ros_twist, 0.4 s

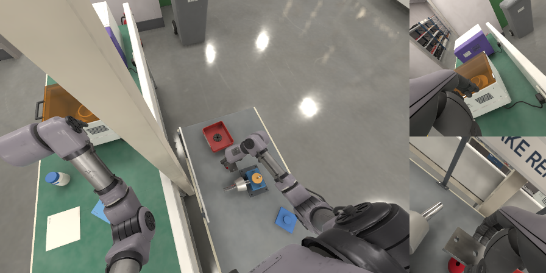R 338 -264 95, 1 2 -100, 19 98 2, 40, tips 14 19 124, 23 74 125, 5 75 125, -11 40 59, -27 38 54. L 607 215 429, 0 0 -100, -100 0 0, 96, tips 15 12 123, 26 -105 124, 5 -106 125, -16 -106 122, -40 -102 103. Base. Head -30 66. Camera 211 -30 945, 35 -20 -91, -50 -87 0

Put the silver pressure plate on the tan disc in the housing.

right_twist: {linear: {x: -0.116, y: -0.066, z: 0.128}, angular: {x: 0.00, y: 0.00, z: 0.00}}
right_gripper: {position: 0.026}
right_thumb: {thumb_x: -0.003, thumb_y: -0.036, thumb_z: 0.014}
right_index: {index_x: 0.000, index_y: 0.019, index_z: 0.006}
right_middle: {middle_x: 0.000, middle_y: 0.017, middle_z: 0.007}
right_ring: {ring_x: 0.000, ring_y: 0.003, ring_z: -0.007}
right_little: {little_x: -0.001, little_y: 0.003, little_z: -0.006}
left_twist: {linear: {x: 0.000, y: 0.000, z: 0.000}, angular: {x: 0.00, y: 0.00, z: 0.00}}
left_gripper: {position: 0.096}
left_thumb: {thumb_x: 0.000, thumb_y: 0.000, thumb_z: 0.000}
left_index: {index_x: 0.000, index_y: 0.000, index_z: 0.000}
left_middle: {middle_x: 0.000, middle_y: 0.000, middle_z: 0.000}
left_ring: {ring_x: 0.000, ring_y: 0.000, ring_z: 0.000}
left_little: {little_x: 0.000, little_y: 0.000, little_z: 0.000}
cmd_vel: {linear: {x: 0.000, y: 0.000}, angular: {z: 0.000}}
head: {pan: 0.00, tilt: 0.00}
